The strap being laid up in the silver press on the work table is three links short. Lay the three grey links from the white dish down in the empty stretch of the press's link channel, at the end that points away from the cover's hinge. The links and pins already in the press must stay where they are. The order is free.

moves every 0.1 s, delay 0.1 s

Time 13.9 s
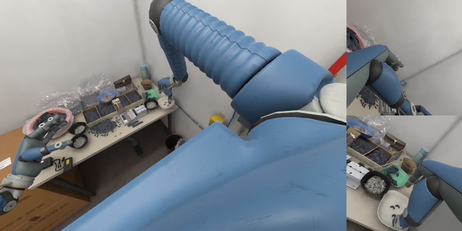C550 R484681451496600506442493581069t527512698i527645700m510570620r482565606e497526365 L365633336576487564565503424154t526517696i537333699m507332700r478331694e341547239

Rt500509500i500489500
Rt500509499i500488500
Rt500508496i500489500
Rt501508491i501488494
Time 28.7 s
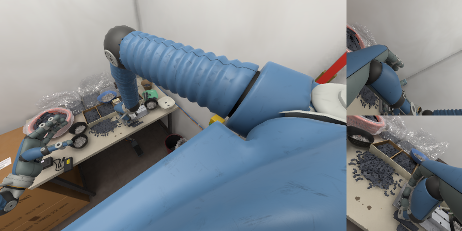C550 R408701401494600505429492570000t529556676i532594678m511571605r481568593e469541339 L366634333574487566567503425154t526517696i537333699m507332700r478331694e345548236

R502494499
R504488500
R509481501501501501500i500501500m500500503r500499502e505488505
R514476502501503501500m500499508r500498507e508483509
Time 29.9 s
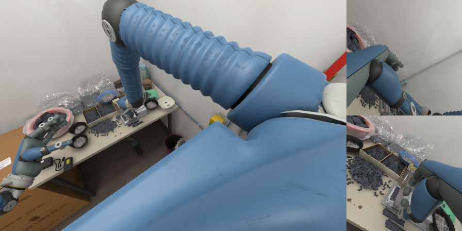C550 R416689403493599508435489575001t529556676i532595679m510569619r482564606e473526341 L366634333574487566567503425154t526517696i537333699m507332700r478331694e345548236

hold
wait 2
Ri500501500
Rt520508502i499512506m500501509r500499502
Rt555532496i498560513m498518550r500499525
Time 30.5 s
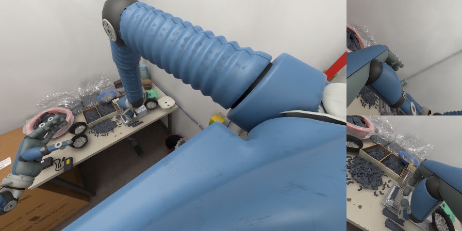C550 R417688403493599508434489575001t530556676i533596679m510570619r481565607e473526341 L366634333574487566567503425154t526517696i537333699m507332700r478331694e345548236

Rt571558479i506606495m496586580r495541575
Rt554575457i508603476m496654543r489623572
Rt513578444i513562471m500651487r489654523
Rt493553458i510522484r494613478
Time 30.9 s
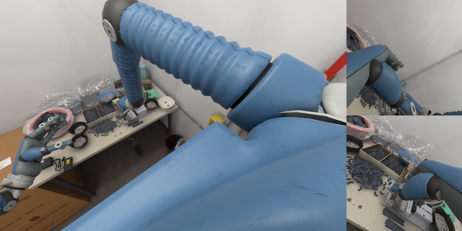C550 R416689403492599509435488575050t610624648i538709672m506692697r473646693e473526342 L366634333574487566567503425154t526517696i537333699m507332700r478331694e345548236

Rt487525481i507512488m502517487r499545474
Rt493501502i498491509m500486511r500514488
Rt494478517i486444537m499426534r501469519
Rt483455522i485387543m500360502r505394524
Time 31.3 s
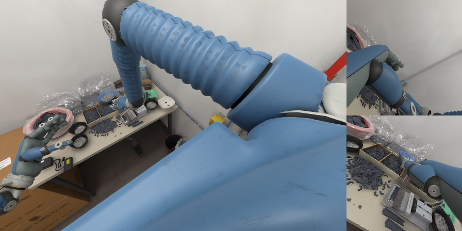C550 R417688403492599508434489575036t597660622i543716667m508727678r470724663e473526341 L366634333574487566567503425154t526517696i537333699m507332700r478331694e345548236

Rt464437513i492375522m502361449r510350473
Rt451433495i499420502m504415427r510388427
Rt462455490i502466495r506453424
Rt478475491i500494498m501496486r502493463
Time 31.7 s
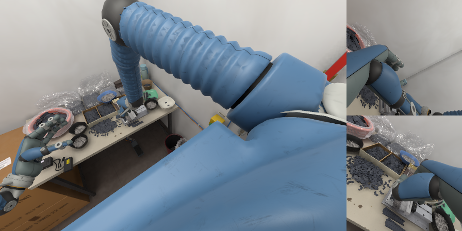C550 R417689403493599508434490575000t561597638i530590702m509575642r480572644e473526341 L366634333574487566567503425154t526517696i537333699m507332700r478331694e345548235

Rt491496493m500499491
Rt497497498i501494498m500500492
R499500499502500502500t498499498i501496499
R498501497504499504500t498500498e502513505
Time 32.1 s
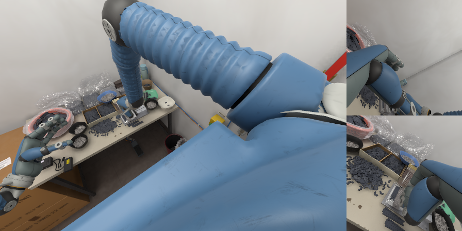C550 R417688403493599508434489575000t540571631i531581700m510570622r482565607e473526341 L366634333574487566567503425154t526517696i537333699m507332700r478331694e345548236

R497503496507498506500t498501498i500498499e504517508
R497504496508498508500e505521510
R496505496509498508500i500499500e506523511
R496505495509498509500i500499500e506526511
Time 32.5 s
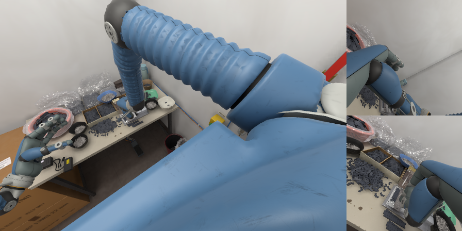C550 R415689403486598515434480572000t537570629i532576698m510570620r482565607e474530343 L366634333574487566567503425154t526517696i537333699m507332700r478331694e345548236

R495506495509498509500i500499500e507527511
R496506495509498509500e507530511
R497506496509498509500i500501500e507530510
R497505496508498508500i500499500
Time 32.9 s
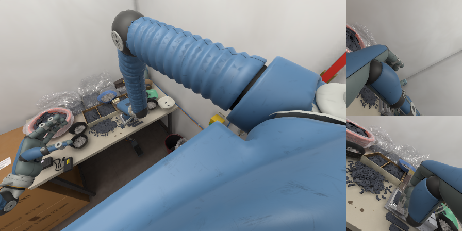C550 R412691402477594524435467568000t537570629i532577699m510570620r482565607e476537346 L366634333574487566567503425154t526517696i537333699m507332700r478331694e345548236

R497506496507498508500i500499500
R497508496506498506500
R498510497504499505500
R499510498
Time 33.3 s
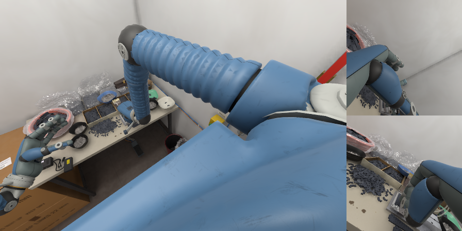C550 R411693401470590530437457564000t537570629i532577698m510570620r482565607e476543347 L366635333574487566567503425154t526517696i537333699m507332700r478331694e345549236

hold
hold
hold
R502499500
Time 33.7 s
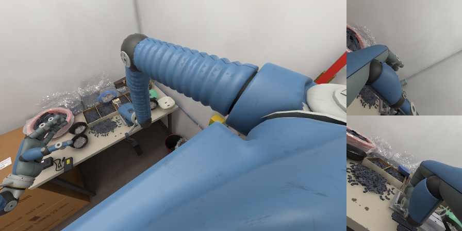C550 R410696401468589532437455563000t537570629i532576698m510570620r482565607e476548347 L366635333574487566567503425154t526517696i537333699m507332700r478331694e345549236

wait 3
R501500500
R501501499
R501502499
R501502499500501500500
